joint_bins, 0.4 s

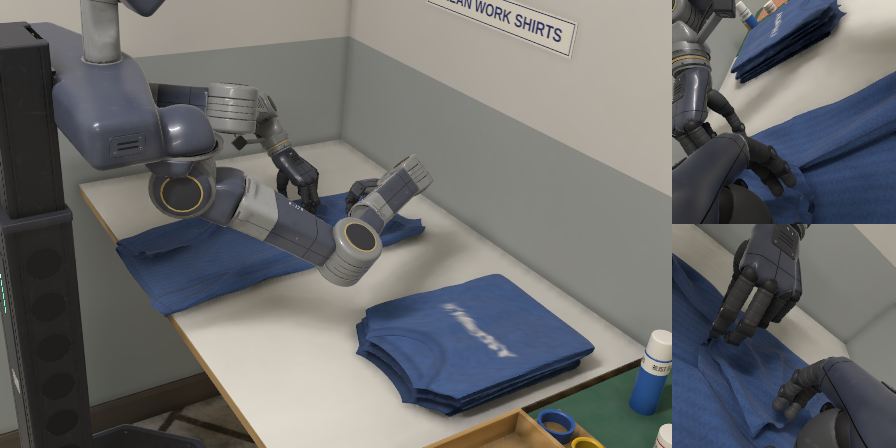R joints 26 67 -71 59 104 -67 -65, 574 -33 851, 2 22 -97, 9 97 22, 31, tips 15 24 124, 24 70 125, 6 70 125, -10 40 66, -21 39 60. L joints -51 95 110 99 -56 -89 -122, 467 64 854, 2 -5 -100, -37 93 -6, 32, tips 15 -23 124, 24 -70 126, 6 -70 126, -10 -40 66, -21 -39 60. Torso joints 510. Base. Camera -379 -1302 1692, 51 72 -47, 84 -54 7

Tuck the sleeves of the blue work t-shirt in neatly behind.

143 136 126 153 117 132 164 84 128 128 128 128 128 128 128 128 128 128 128 128 128 128 128 127 141 118 139 121 123 137 84 128 128 128 128 128 128 128 128 128 128 128 128 128 128 128 128 128 128 128
